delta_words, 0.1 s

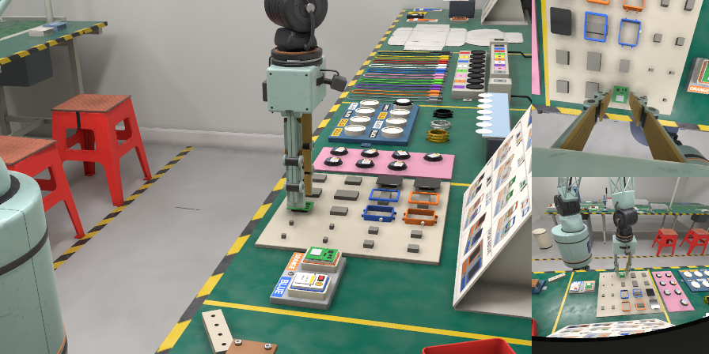R 43 519 1239, 0 100 0, -28 0 -96, 48. Camera 1371, -1 37 93, 100 4 0

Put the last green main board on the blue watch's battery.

R right 0 tipaway 0
